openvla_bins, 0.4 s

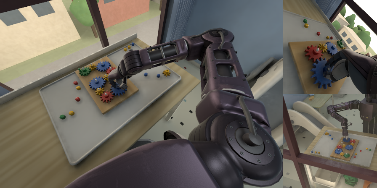R -117 -39 523, 1 52 86, -92 -34 21, 15, tips 13 24 105, 20 51 106, 5 52 105, -8 36 47, -18 35 43. Base. Camera 492, 0 -52 -86

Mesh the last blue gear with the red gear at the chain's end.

128 130 132 128 128 128 1 128 128 128 128 128 128 128 128 128 128 128 128 128 128 128 128 128 128
